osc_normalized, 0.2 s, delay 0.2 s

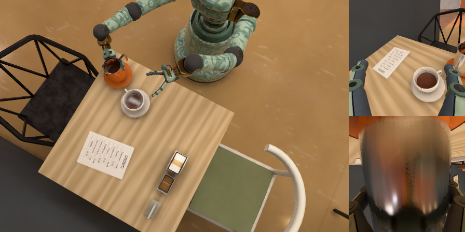R 624 -237 78, 62 66 -41, -72 69 2, 64, tips 0 -37 96, 0 38 97. L 645 -20 266, 73 -61 -31, -69 -65 -32, 83, tips 0 50 96, 0 -49 97. Camera 853 188 1169, -16 -9 -98, -47 88 0

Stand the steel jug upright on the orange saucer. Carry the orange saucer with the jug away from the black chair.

[0.001, 0.003, -0.032, 0.000, 0.000, 0.000, -0.20, 0.000, 0.000, 0.000, 0.000, 0.000, 0.000, 0.000, 0.000, 0.000, 0.000, 0.000, 0.000, -1.00, 0.000, 0.000, 0.000, 0.000, 0.000, 0.000]
